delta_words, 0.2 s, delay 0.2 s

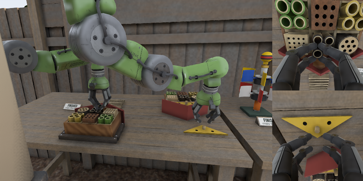R 304 347 697, 4 96 27, -99 -1 16, 25, tips 19 -21 147, 18 20 147, -18 20 146, -18 -20 147. L -182 300 753, -2 100 1, -99 -2 17, 1, tips 18 8 146, 18 -9 146, -18 -10 146, -18 9 146. Base. Camera 404, -1 29 96, 100 2 0

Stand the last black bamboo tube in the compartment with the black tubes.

R right 0 close 1t500501500i500500500m500500500r500500500 L down 1 near 1 tipaway 0 open 17t500508501i500490501m500494501r500507500 B500500500
